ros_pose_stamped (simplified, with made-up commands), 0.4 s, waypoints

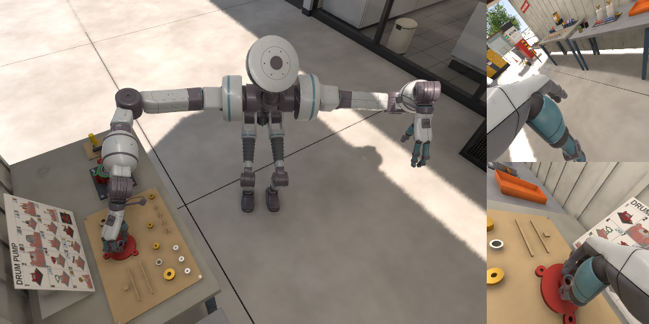R 794 -658 37, 5 -3 -100, 92 -39 6, 24, tips 22 35 153, 35 77 154, 8 82 155. L 508 569 259, 0 0 -100, -100 0 0, 119, tips 21 14 152, 30 -130 154, 6 -130 154. Base. Camera 1401 -158 1230, -66 1 -75, 2 100 0
right_pose: {position: {x: 0.7941, y: -0.6577, z: 0.0368}, orientation: {x: 0.835, y: 0.549, z: 0.016, w: 0.026}}
right_gripper: {position: 0.0243}
right_thumb: {thumb_x: 0.0222, thumb_y: 0.0348, thumb_z: 0.1528}
right_index: {index_x: 0.0345, index_y: 0.0773, index_z: 0.1539}
right_middle: {middle_x: 0.0082, middle_y: 0.0818, middle_z: 0.1546}
left_pose: {position: {x: 0.5078, y: 0.5685, z: 0.2589}, orientation: {x: -0.707, y: 0.707, z: 0.000, w: 0.000}}
left_gripper: {position: 0.1190}
left_thumb: {thumb_x: 0.0214, thumb_y: 0.0135, thumb_z: 0.1519}
left_index: {index_x: 0.0299, index_y: -0.1296, index_z: 0.1536}
left_middle: {middle_x: 0.0058, middle_y: -0.1301, middle_z: 0.1545}
base: {forward: 0.0000, left: 0.0000, turn_left: 0.000}

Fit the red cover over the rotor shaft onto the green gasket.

right_pose: {position: {x: 0.7925, y: -0.6609, z: 0.0365}, orientation: {x: 0.835, y: 0.549, z: 0.016, w: 0.025}}
right_gripper: {position: 0.0374}
right_thumb: {thumb_x: 0.0212, thumb_y: 0.0282, thumb_z: 0.1524}
right_index: {index_x: 0.0335, index_y: 0.0858, index_z: 0.1540}
right_middle: {middle_x: 0.0092, middle_y: 0.0879, middle_z: 0.1537}
